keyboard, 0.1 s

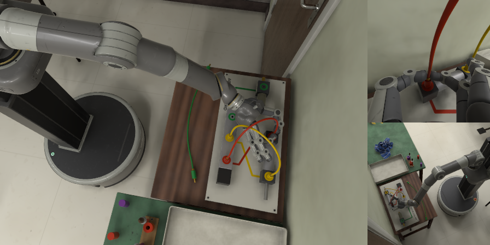R 302 920 284, 77 28 -58, -60 -1 -80, 3, tips 0 -16 156, 30 98 175, 0 10 158, -30 98 175. Camera 1008, -3 94 34, 100 3 0

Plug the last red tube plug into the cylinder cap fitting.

> d1 f1 x3 index 0 -2 1
